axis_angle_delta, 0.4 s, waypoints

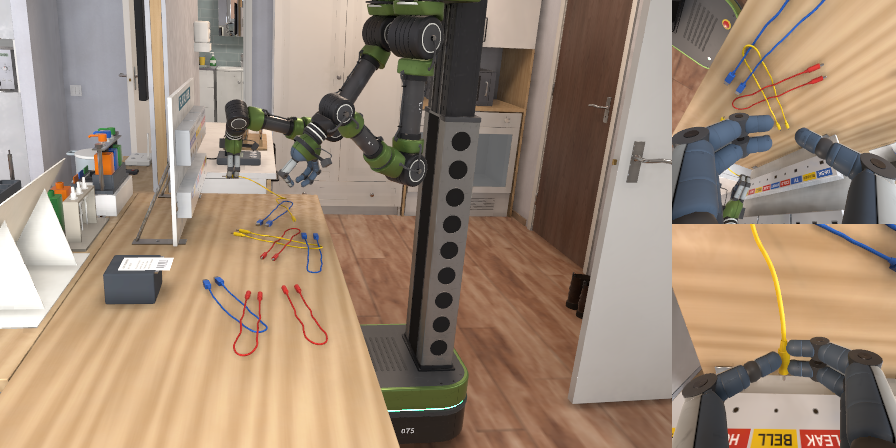R 608 -72 909, 6 1 -100, -13 99 0, 4, tips 0 -11 128, 12 11 130, -12 10 131. L 423 369 1000, 22 -26 -94, 77 64 0, 21, tips 0 19 129, 12 -19 130, -12 -19 130. Base. Camera 539 1985 1429, -14 -94 -31, -99 13 5

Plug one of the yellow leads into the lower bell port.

right position: 4.0 -0.7 -0.3; rotation: -0.14 0.18 -0.97 2.7; gripper: 0.0; thumb: 0.0 0.8 -0.5; index: 0.0 -0.8 -0.4; middle: 0.0 -0.7 -0.4
left position: 0.0 0.0 0.0; rotation: 0.55 0.82 -0.16 0.1; gripper: 2.1; thumb: 0.0 0.0 0.0; index: 0.0 0.0 0.1; middle: 0.0 0.0 0.1
base: 0.0 0.0 0.0
